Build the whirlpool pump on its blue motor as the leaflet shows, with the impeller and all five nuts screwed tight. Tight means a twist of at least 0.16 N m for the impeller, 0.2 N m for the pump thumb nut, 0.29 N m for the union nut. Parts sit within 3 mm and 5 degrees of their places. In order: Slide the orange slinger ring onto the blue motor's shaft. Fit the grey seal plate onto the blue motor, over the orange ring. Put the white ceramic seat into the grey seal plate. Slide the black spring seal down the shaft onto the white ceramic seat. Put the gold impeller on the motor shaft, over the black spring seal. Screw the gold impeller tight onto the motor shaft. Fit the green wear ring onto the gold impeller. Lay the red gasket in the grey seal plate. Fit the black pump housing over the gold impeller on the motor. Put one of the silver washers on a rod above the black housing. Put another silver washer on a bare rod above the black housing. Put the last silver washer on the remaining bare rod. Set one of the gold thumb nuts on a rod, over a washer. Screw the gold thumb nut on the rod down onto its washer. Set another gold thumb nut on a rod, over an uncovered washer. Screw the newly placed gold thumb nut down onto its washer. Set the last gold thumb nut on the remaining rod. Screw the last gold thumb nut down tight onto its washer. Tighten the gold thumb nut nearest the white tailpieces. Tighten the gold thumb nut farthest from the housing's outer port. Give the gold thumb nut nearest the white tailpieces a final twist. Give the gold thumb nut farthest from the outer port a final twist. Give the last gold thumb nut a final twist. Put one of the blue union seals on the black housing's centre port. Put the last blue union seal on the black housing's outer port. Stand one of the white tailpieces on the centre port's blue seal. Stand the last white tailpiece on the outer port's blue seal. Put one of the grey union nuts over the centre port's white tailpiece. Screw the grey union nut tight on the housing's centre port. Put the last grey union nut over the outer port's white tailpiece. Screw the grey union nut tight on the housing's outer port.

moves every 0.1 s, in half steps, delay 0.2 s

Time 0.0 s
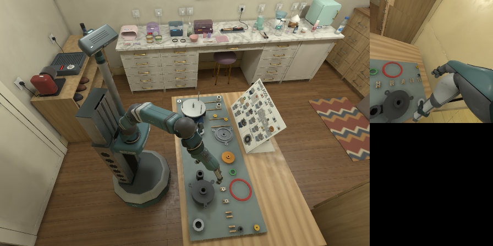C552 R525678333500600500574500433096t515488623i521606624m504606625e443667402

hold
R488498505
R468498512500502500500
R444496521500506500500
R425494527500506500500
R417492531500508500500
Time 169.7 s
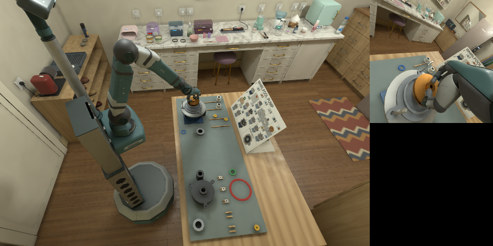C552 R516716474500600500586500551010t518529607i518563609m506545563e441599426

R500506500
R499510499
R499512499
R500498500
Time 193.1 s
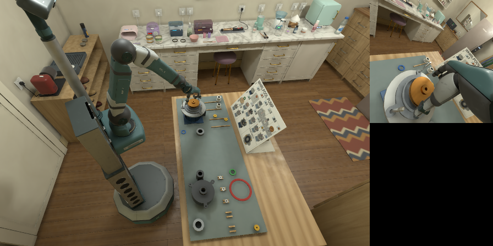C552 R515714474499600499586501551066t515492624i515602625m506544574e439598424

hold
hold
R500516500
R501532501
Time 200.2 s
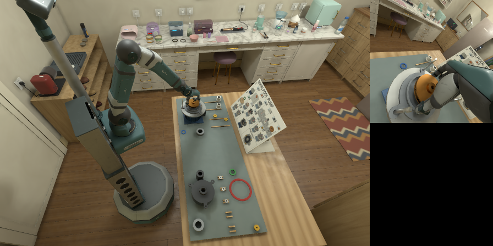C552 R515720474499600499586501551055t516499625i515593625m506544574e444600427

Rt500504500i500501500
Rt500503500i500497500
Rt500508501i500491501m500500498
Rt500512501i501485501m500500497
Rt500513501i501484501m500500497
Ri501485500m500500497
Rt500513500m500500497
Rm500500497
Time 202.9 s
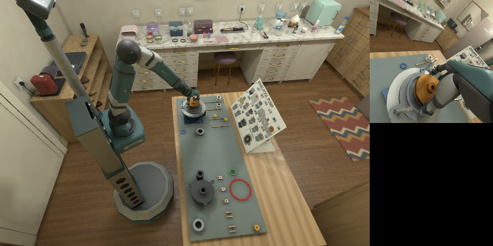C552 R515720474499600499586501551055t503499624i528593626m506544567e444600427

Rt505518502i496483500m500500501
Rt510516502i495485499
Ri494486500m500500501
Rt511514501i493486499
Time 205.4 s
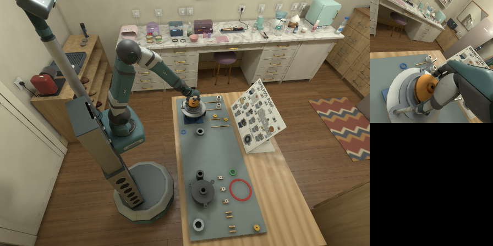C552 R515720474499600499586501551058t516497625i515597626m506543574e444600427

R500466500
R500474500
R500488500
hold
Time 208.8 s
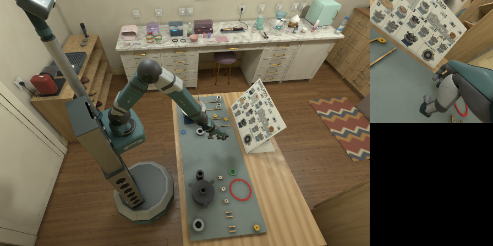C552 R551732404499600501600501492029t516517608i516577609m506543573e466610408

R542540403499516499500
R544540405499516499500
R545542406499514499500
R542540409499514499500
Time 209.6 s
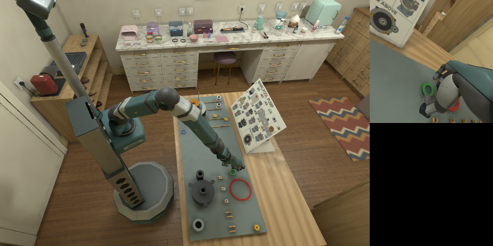C552 R569748368499600500596501471030t516516607i516578607m506543574e483631390

hold
hold
hold
hold
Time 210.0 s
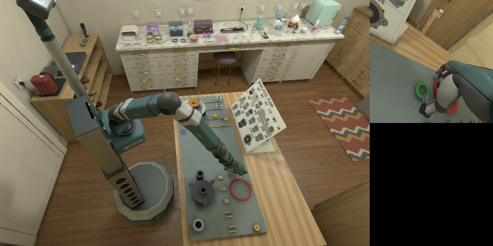C552 R572750362500600500595500468030t516516607i516578607m506543574e485635387

R498516507
R497530511500498500500
R498532510
R498524504
R499512501
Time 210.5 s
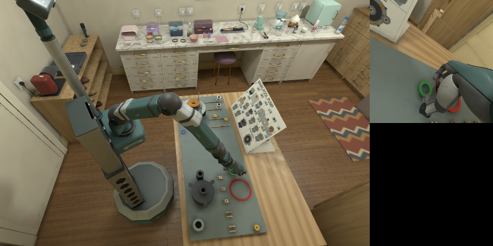C552 R572753363500600500595500468030t516516607i516578607m506543574e486637387

hold
hold
hold
R500502500
hold
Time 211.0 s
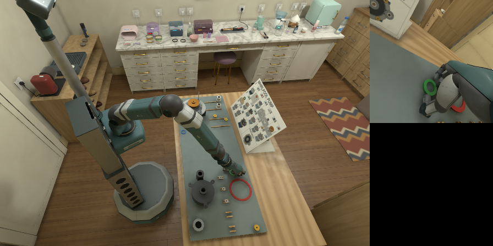C552 R571757364500600500595500469030t516516607i516578607m506543574e487638387

hold
R500500500t500504499i500495500
hold
Rt501506499
Rt501504500i501495500
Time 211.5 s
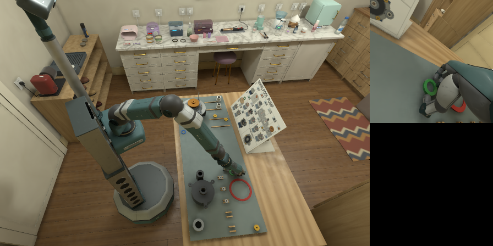C552 R571757364500600500595500469029t516517607i516577607m506543574e487639387

Ri501495500
R500502500t499499500i500498500
Rt500504499i501495498m500500497
Rt500508497i501492496
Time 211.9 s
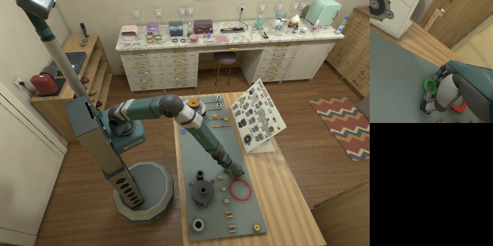C552 R571757364500600500595500469022t517521607i517572608m506543574e487639387

R499502501t501510497i501491496m500500497
R500504500t501511497i501489497m500500497
Rm500500497
R500502500m500500497
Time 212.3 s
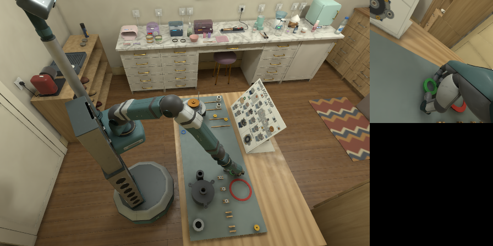C552 R571758364500600500595500469021t516522606i517571607m506544571e487639387

Rm500500497
hold
Rm500500497
hold
Rm500500497
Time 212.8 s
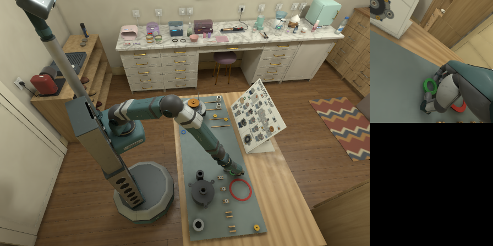C552 R571758364500600500595500469021t516522606i517571607m506544567e487639387

R500500500
R500492500
R500484500m500501499
R500480500
R495474507
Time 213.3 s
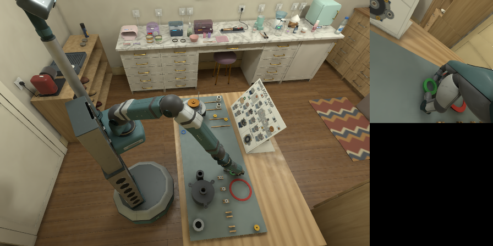C552 R571757364500600500595500469021t516522607i517571607m506544564e487638387

R490462519500498500500
R481452541500494500500
R468450566500490500500
R458452583500488500500
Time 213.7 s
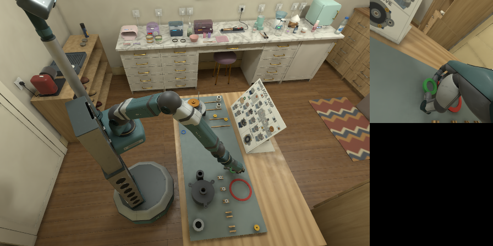C552 R570751366500600500595500470021t516522607i517571607m506545563e485634389

R457454590501486501500
R457456590500484503500
R457456590501484501500
R456456592501484501500
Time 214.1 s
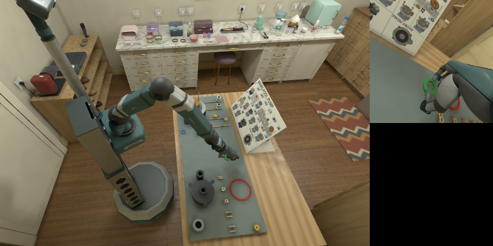C552 R562740382501600500598499478021t516522607i517571607m506545563e477621397

R455456594501482501500
R456456595501482501500
R458456594501482501500
R458456594501480501500
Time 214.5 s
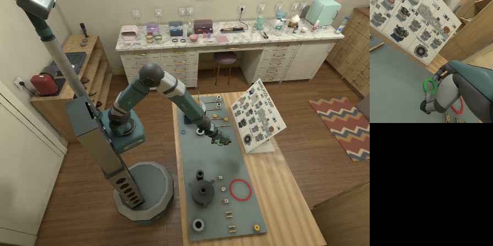C552 R552731401500600500600500490021t516522607i517571607m506545563e467611405

R455456594501480501500
R453456595501480501500
R455454597501478501500
R456456595501478501500
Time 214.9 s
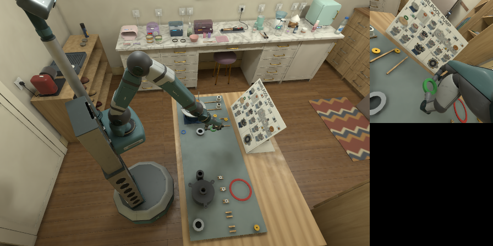C552 R543721420500600500600500505021t516522607i517571607m506545563e455603412

R456456595501478501500
R455456597501476501500
R455454597500476500500
R453456598501476501500
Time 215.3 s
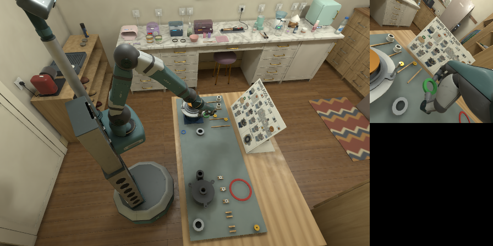C552 R533711439500600500598500521021t516522607i517571607m506545563e443598416

R453458598501476501500
R455472599501476501500
R453494598501476501500
R464528577501480501500
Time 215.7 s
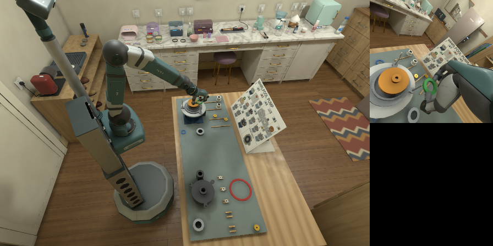C552 R525703456500600499593500536021t516522607i517571607m506545563e433596418

R480566544
R493576519
R497558508
R497534503501500499500
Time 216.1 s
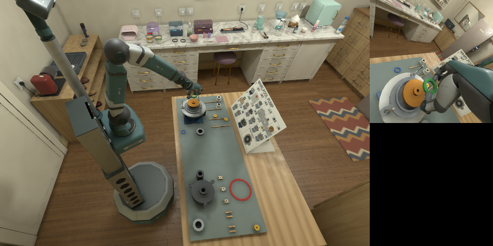C552 R516708472500600499587500550021t516522607i517571607m506545563e436597422

hold
hold
hold
hold
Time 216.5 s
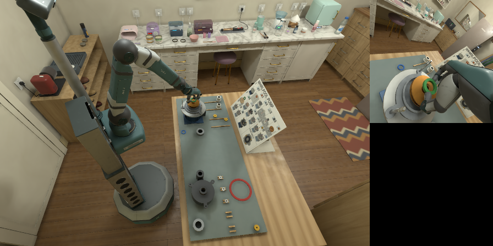C552 R516716473500600500587500550021t516522607i517571607m506545563e441599425

hold
R500506500
R501510499
hold
R501502499
hold
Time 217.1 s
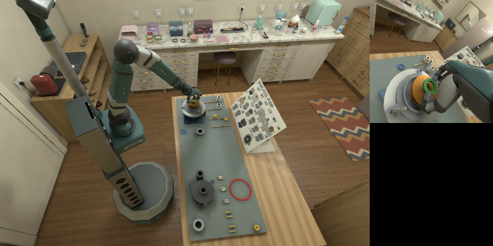C552 R516717473500600500587500550021t516522607i517571607m506545563e442599426

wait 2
R500504500
R500508500
R500510500
R500510500
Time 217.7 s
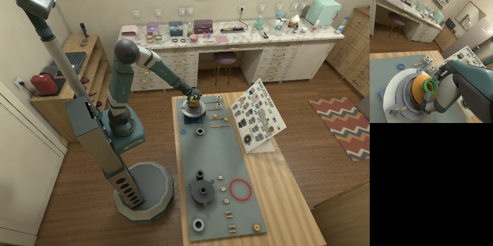C552 R516718473500600500587500550021t516522607i517571607m506545563e442599426

R500510500
R500510500
R500506500
hold
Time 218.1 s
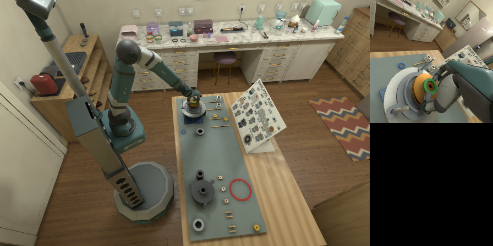C552 R516720473500600500587500550021t516522607i517571607m506545563e444600427

hold
Rt501506498i501495498
Rt500500501i500499500
Rt500498500i500502500
Rt499495500i499504500
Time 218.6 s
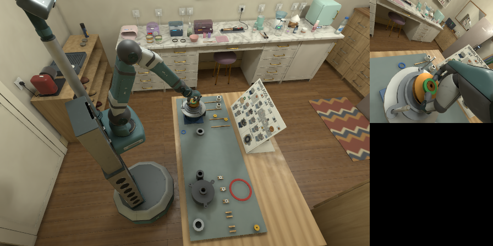C552 R516721473500600500587500550021t516522607i517571607m506545563e444600427

Rt499494500i499506500m500499503
Ri499506500m500500506
Rm500500506
Rm500500506
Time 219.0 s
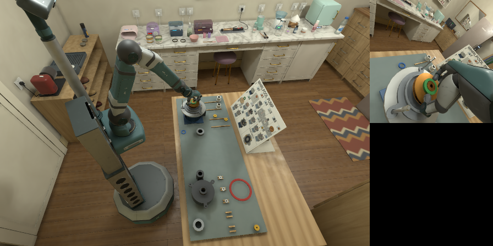C552 R516721473500600500587500550028t516517607i516576607m506544564e444600427

Ri500499500m500500505
Ri500499500m500499504
Rt501499500m500500503
hold
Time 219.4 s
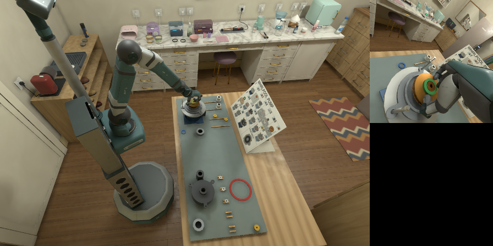C552 R516721473500600500587500550030t515516607i516578608m506544572e444600427

Rm500500501
R500488500t502511499i502489500
R500464500t500504499i500496499m500500499
R502436496t500508498i501493498m500500497
R503414492500504500500t500510497i501491496
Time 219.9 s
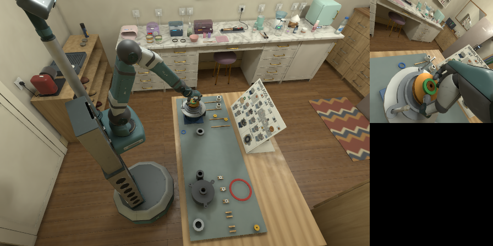C552 R516720473500600500587500550027t516517607i516576608m506544574e444600427

R513424470501512501500t500501500i500496501m500500501
R528460438504524502500i500498502
R538498416505532503500t501499502
R542522406505536503500t500499501i500499500
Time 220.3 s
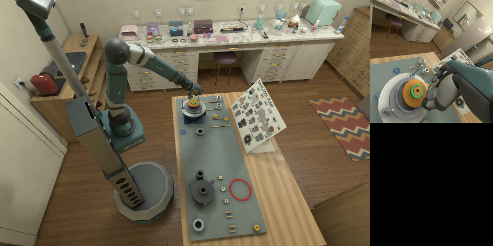C552 R518704470500600501589500547012t516528605i518566605m506544572e434596420

R541536402507536502500t501505499i501494498m500500498
R541540402507536502500t500502499i500498499m500500501
R543540400506534500500t501505499i501496499m500500498
R543540400506534500500t500500501i499503502m500500501
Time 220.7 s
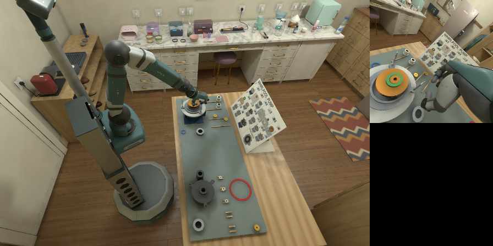C552 R526707452499600507597500523014t517526606i518565607m506544573e436596417

R541540399507534499500t500499501i499503501m500500501
R540540400506534498500
R538540399506532498500i500501500
R538542399506532498500
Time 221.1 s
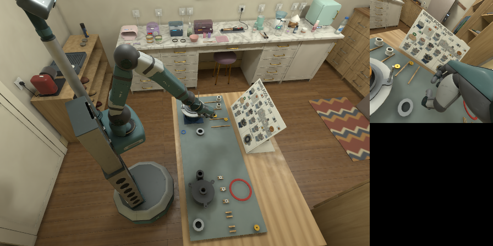C552 R534715432500599512600500497011t517528606i517565608m506543573e446599415

R541542399506532498500
R538542399506530498500
R537540400506528498500
R537540400506528498500
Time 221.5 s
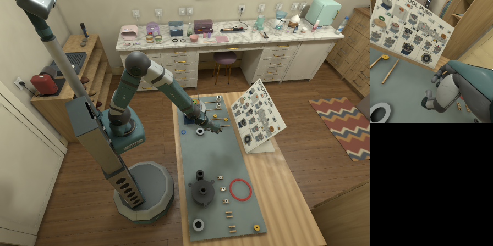C552 R543724412504598517596500473012t517528606i517566608m506543574e457604409

R538540402506528495500
R538542402506528495500
R537542400506526495500
R537540400506524495500
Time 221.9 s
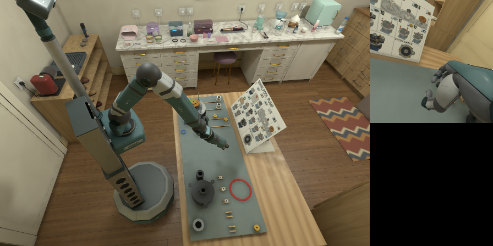C552 R552732393510597521589501454013t517528606i517566608m506543574e467611401

R537540403505524493500
R537540403505522493500
R534540406503522495500
R532538410503520495500
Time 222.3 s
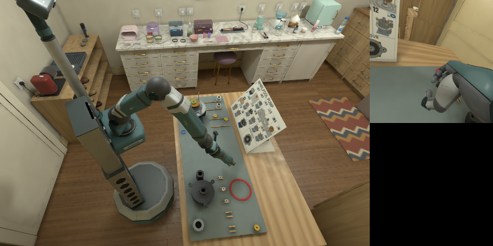C552 R561741373517596523578501438013t517528606i517566608m506543574e476621392

R527532425503516495500
R519524446502512496500
R510514467500508497500
hold
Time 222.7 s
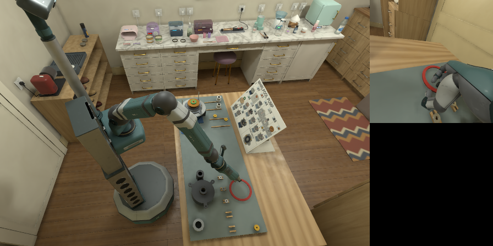C552 R568748355524594523569501427013t517528606i517566608m506543574e481632383

hold
R499500499
R499500499500500500500
hold
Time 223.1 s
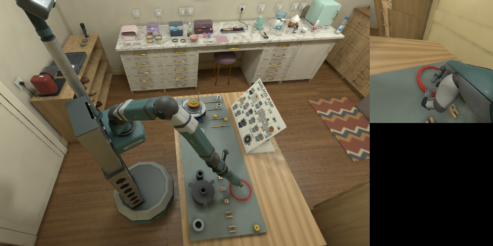C552 R570750351525594523566500425013t517528606i517566608m506543574e482635381

R500500500
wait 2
R500518497
R500534497
R500534497
R500522497
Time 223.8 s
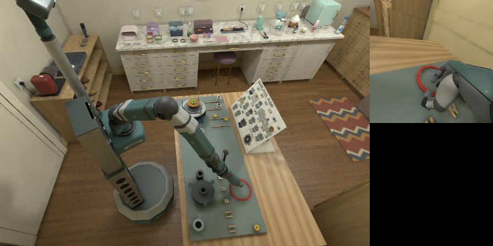C552 R570752350525594523566500425013t517528606i517566608m506543574e483636381

R499512499
hold
hold
hold
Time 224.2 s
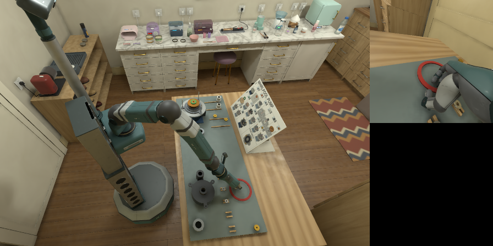C552 R570757350525594523566500425013t517528606i517566608m506543574e485640380

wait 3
R500502500
Rt500505500i500495500
R500500500
Ri500495500
Ri501495500
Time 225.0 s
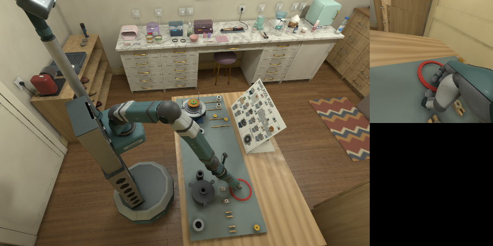C552 R570757350525594523566500425011t517528606i517566608m506543574e485640379

Rt500501500i500495500
Rt500498500i500495500
Rt500496500i500495500
Ri501495500
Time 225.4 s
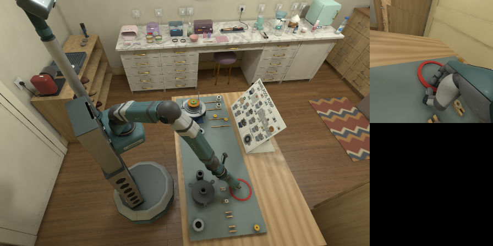C552 R570757350525594523566500425004t517533607i518559608m506543574e485640379

Ri501495500
Rt500502500i500499499
Rt501505499i501498498m500500498
Rt501506498i501497497m500500497
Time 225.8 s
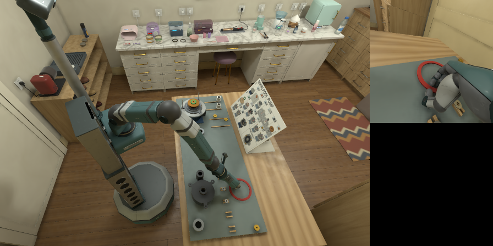C552 R570757350525594523566500425004t517529606i519554608m506543574e485640379

Rt501505498m500500497
Rt500505498i500495498m500500497
Rt500505497i500494497m500500497
R500500500i501493497m500500497
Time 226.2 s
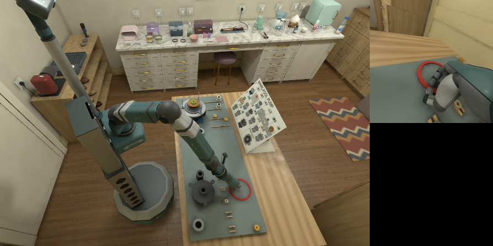C552 R570757350525594523566500425000t518533607i520554608m506543572e485640379

Rm500500497
hold
Rm500500497
R501496501
R500490500m500500497
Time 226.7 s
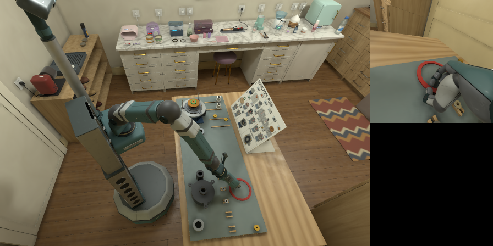C552 R570757350525594523566500425000t518533607i520554608m506544567e485640379

R500484500
R500480500
R500470500m500501499
R500452500
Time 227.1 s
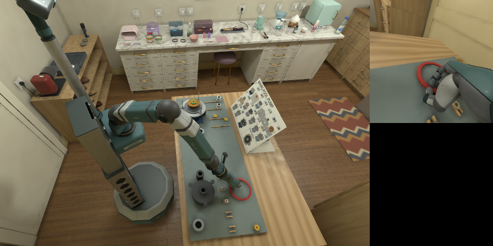C552 R570756350525594523566500425000t518534607i520554609m506544564e484638380

R498444518500498500500
R494446548500494500500
R491462575500488500500
R489480596500484500500
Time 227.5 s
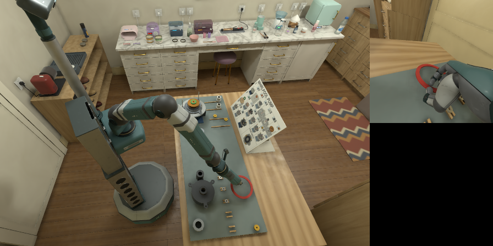C552 R569746351526594523567500425000t518534607i520554609m506544563e481632382

R490492606500482500500
R489498608501482501500
R489500611501482501500
R489498611500480500500
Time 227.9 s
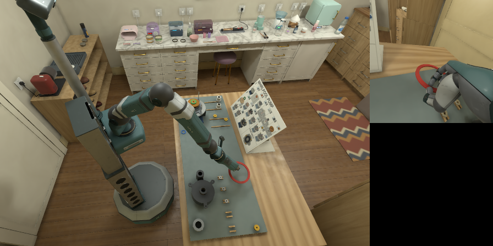C552 R567740370523594525574499433000t518534606i520554609m506545563e478624391

R489498611500480500500
R489498611500480500500
R489500611501480499500
R489500611503480500500t500503498i501492494
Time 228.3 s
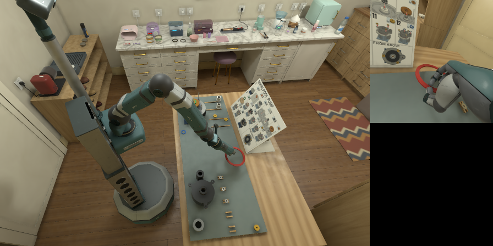C552 R564740393519594528583500444000t518534606i520554609m506545563e477621400

R489498611501480501500
R489498611500478500500
R486498611500478500500
R486498611500478500500
